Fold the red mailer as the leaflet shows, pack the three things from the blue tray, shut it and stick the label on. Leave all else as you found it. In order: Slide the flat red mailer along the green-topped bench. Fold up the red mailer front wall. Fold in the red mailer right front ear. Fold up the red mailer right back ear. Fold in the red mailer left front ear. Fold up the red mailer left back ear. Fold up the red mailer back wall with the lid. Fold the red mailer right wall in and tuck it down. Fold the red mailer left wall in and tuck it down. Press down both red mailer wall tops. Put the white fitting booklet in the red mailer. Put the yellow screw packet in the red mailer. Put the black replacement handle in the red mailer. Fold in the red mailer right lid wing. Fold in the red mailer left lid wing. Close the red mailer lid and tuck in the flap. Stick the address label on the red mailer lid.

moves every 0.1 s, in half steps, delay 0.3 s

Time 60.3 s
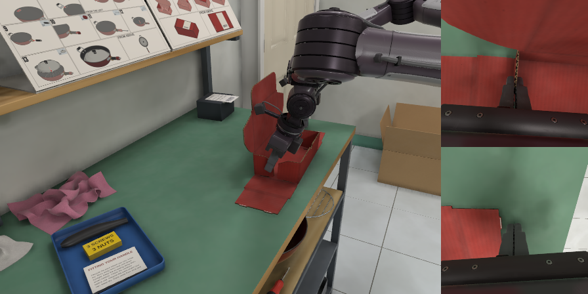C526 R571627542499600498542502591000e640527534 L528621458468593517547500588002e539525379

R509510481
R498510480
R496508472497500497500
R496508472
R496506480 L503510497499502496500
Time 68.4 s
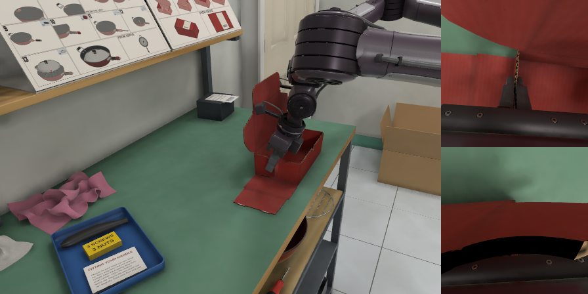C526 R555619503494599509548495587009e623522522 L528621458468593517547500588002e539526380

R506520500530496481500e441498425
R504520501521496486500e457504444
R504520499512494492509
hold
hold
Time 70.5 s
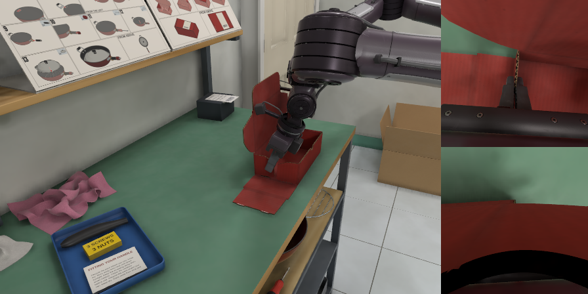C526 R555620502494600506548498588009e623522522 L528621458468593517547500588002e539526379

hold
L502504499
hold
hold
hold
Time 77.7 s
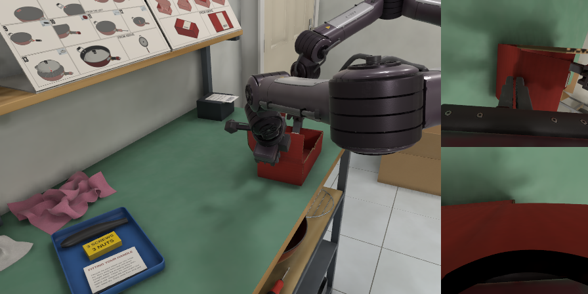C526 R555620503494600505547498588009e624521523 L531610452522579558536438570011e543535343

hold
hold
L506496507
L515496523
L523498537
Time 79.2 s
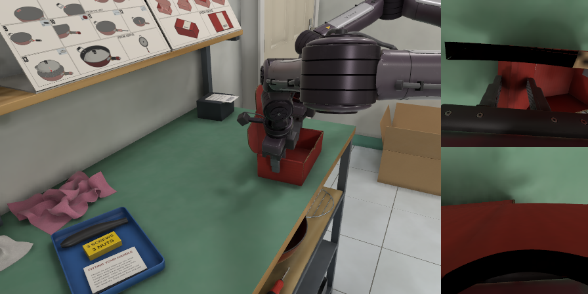C526 R555620503494600505547498588009e624521523 L535617458507595530544470584040e538529367

L498504494466500520500
L499504496468502519490
L497504490466500518490e530486591
L496504487468500518490e533490588
L496506487477500513490e526494561
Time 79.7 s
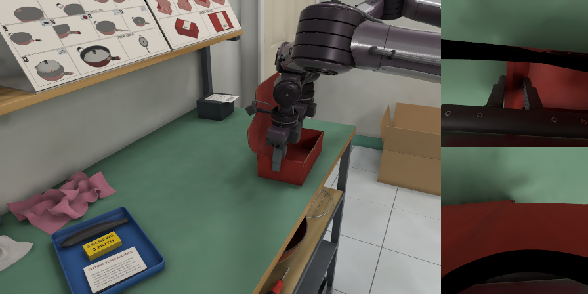C526 R555620503494600505547498588009e624522523 L534619457490599498547506588023e541523390

L499508488486500508490e515504537
L499508488490500507490e512504528
L499508488491500505490e508506521
L497506488502500499500
L497504490514500492500
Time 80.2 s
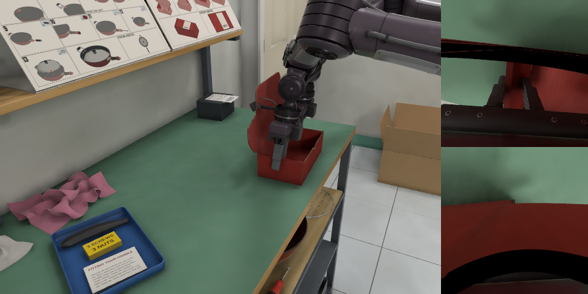C526 R555620503494600505547498588009e624522523 L533619457484598487546519587026e545520398

L500504492521500488490
L500504494521500488490
L501504496514500492492
L501504498504500499494
L504504499500500500495
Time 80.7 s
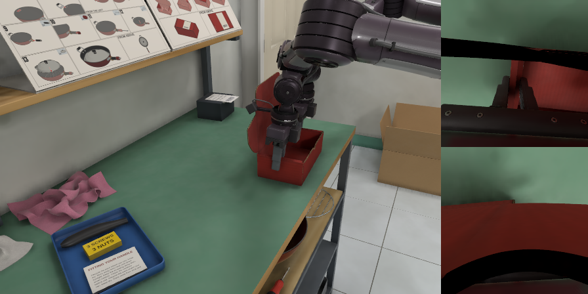C526 R555620503494600505547498588009e624522523 L533618456492600501547503588013e541521388

L504504499500500500500
hold
hold
L504508501491500505500
L504510501480500510500
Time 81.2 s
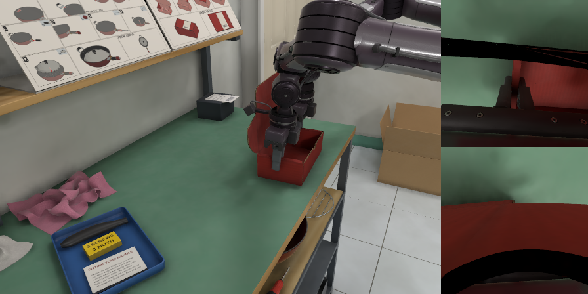C526 R555620503494600505547498588009e624521523 L533618455493600505547499588009e540522383

L504512499475500513500
L503514497471500516500e528498585
L503514497469500517495e539490595
L503514497469500517494e545490593
L503514497479500512493e534500567
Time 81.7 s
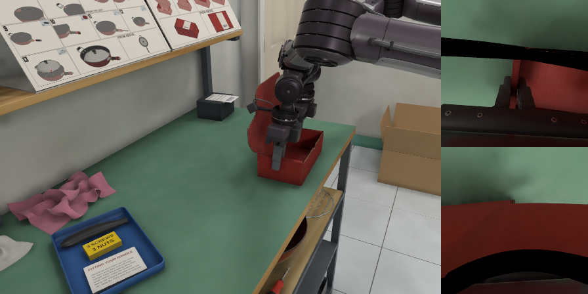C526 R555620503494600505547498588009e624522523 L533618455487599493546512588012e542521391

L504514499489500505492
L504514499493500504492
L504514499493500504492
hold
hold
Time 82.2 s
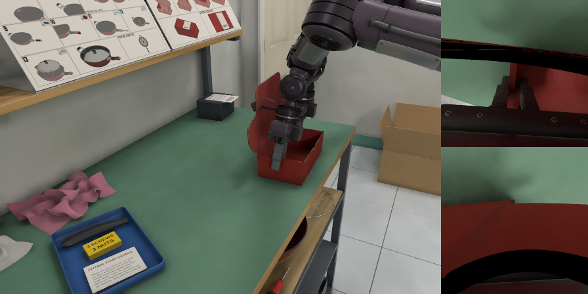C526 R556620503494600505547498588009e624522523 L532619455480596479545528585017e548518404

R499496496502500499507 L504516499495500504507
L504520499
R499498498 L504522501496500501507
L506524500
hold
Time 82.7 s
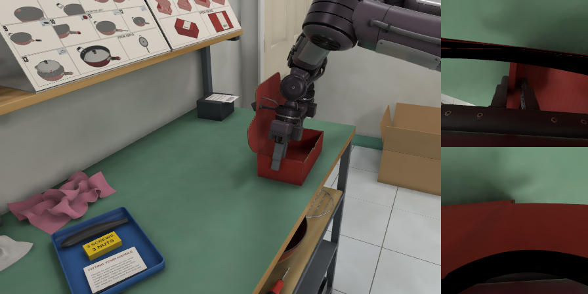C526 R556620503494600505547498588009e624522523 L532619455478595477544530585018e549518406

L506522500501502498511
L506516500
R501498498 L500490500
R506504498
R508512500 L502488499
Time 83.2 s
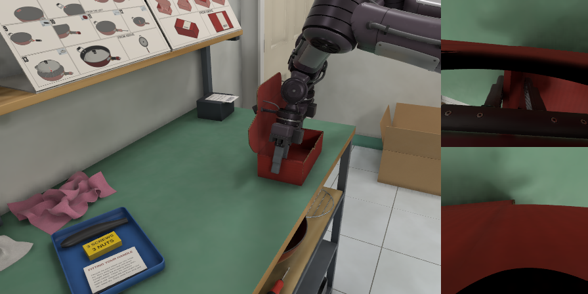C526 R555620503494600505547498588009e624522523 L533621455479595477545531584030e549519407

R503514503506500498500 L495482505510500497500
R494514510509502495500 L485472513516502491500
R482516518514504492500 L473464516520504488500
R474516524518506489500 L462462521520504488500
R470516527521506488507 L457464525520504488500
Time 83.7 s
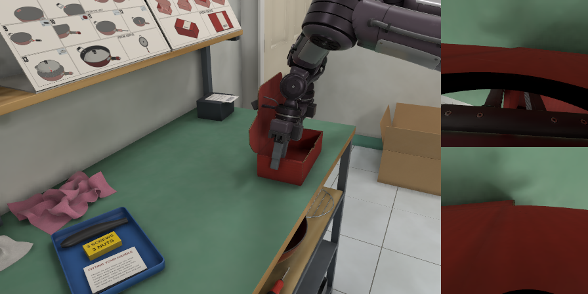C526 R555620503494600507547497588010e624522522 L532617456480596481546526585030e548518405

R471518531525508487500e436516427 L457472525520506488500
R479518527525508485507e438518422 L465482522520504488500
R486522523525506487507 L473490516518502489500
R494524516518504491507 L488498508510502493500
R501528510509502495507
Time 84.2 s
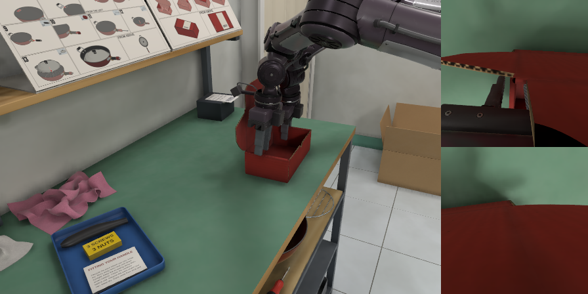C526 R546621509503598521550480585016e611523508 L521608463492600502551502586030e544515393

L505500503
R502526508503502497510 L505500503498500501500
R502524508503502497509
R501498504 L504498499498500501500
R506486498 L510494493
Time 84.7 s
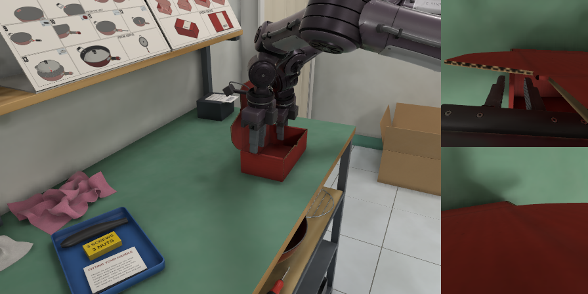C526 R545624510507596527549473583029e607526503 L520608464495600506552497585030e543516391

R511486495499500502500 L513494494498500501500
R518466489488500508500 L510496497
R523442485475502515500 L506500500498500501500
R520430488468502518500 L506500498
R514436492469500515500 L506500498498500501500
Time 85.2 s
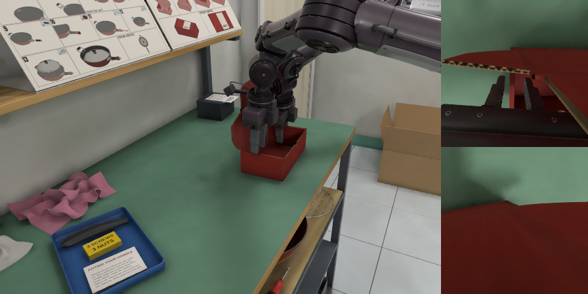C526 R546621510505597525550476583028e609523507 L521607463495600505552498585030e544515391

R507462494480500510500 L504498499
hold
R499498496
R501498498500500500497 L501500496500500500497
hold
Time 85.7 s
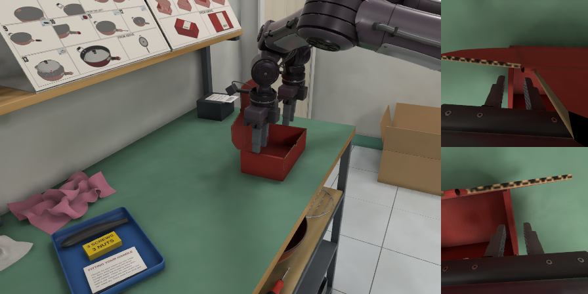C526 R549608508494600504552499585028e622517520 L522607463495600504552500585030e544515392

R504498499500500500500
L502498499
R502500499
L501500498500500500497
hold
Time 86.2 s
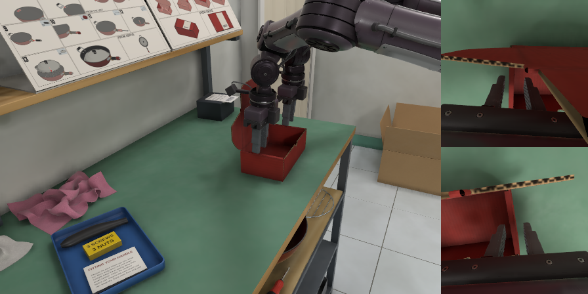C526 R549608508494600504552499585028e623517520 L522607463495600504552500585027e544515392

R502498499500500500497 L502498499500500500497
L502498499
R504498499500500500497 L503498497500500500497
L503500497
R501500498500500500497 L502498499501500502497e505494509
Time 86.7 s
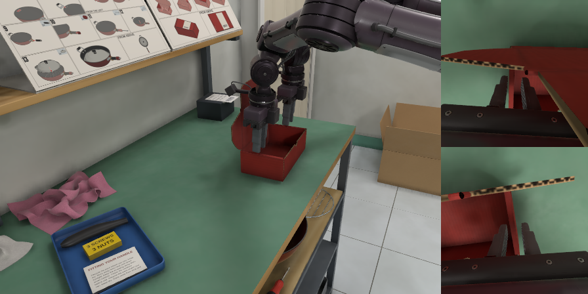C526 R549608508495600504552499585022e623517520 L521607463495600504552500585021e544515392

Le505496509
R504498499500500500497 L502498499500500500497
R504498499
R502498499500500500497 L501500498500500500497
hold
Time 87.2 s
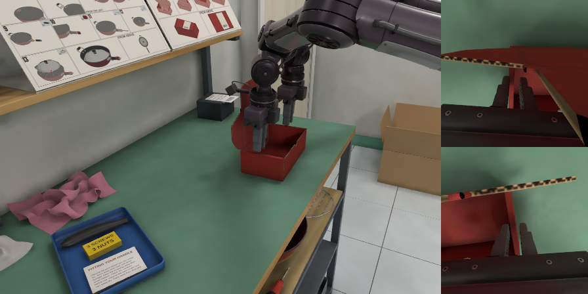C526 R549608508495600504552499585013e623518520 L521607463494600503552500585012e544514392

R502498499500500500497 L503498497500500500497
L504498499
R501500498501500502497
hold
R504498499
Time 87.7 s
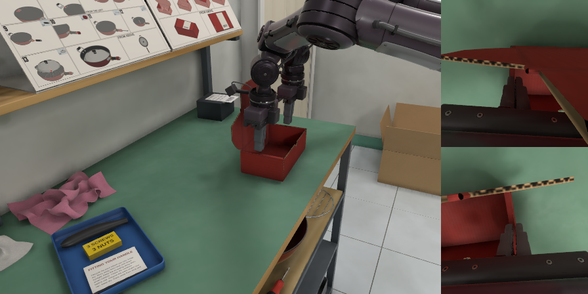C526 R549608508495600504552499585004e623518520 L522608463495600503552500585001e544514392

R504498499
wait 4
R501498498 L501498496
hold
hold
hold
